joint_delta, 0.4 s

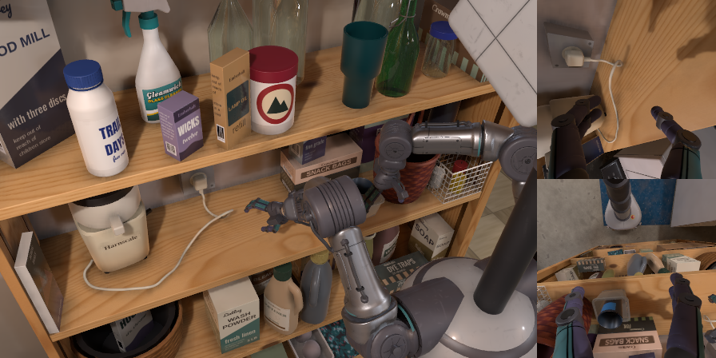R joints 155 -2 52 84 -18 -79 -37, 275 18 184, 0 0 -100, 0 100 0, 83, tips 0 -50 96, 8 49 97, -8 49 97. L joints 150 8 10 113 80 39 -57, 423 245 92, 61 44 -65, -53 -38 -76, 50, tips 0 31 96, 8 -31 97, -8 -30 97. Torso joints 506. Camera -321 538 927, 69 -30 -67, -39 -92 0

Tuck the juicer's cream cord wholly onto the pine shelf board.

done
